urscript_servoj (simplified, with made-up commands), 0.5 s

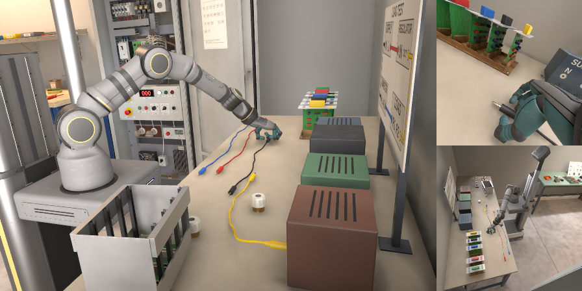R joints -48 50 9 75 -61 27 111, 462 483 3, 1 40 -92, 100 -3 0, 16, tips 14 19 90, 14 60 91, 5 36 62. Torso joints 520. Base. Camera 682 -672 372, -32 90 -31, 95 32 -7
servoj([-0.8379, 0.8787, 0.1488, 1.3135, -1.0697, 0.4652, 1.9288])
rq_move(204)
set_thumb([0.014, 0.019, 0.090])
set_index([0.014, 0.060, 0.091])
set_middle([0.005, 0.036, 0.062])
set_torso([0.520])
set_base([0.000, 0.000, 0.0000])

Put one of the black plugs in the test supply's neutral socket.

servoj([-0.8492, 0.8943, 0.1350, 1.3070, -1.0794, 0.4548, 1.9478])
set_index([0.014, 0.059, 0.091])
set_middle([0.005, 0.037, 0.062])
set_base([0.000, 0.000, 0.0001])
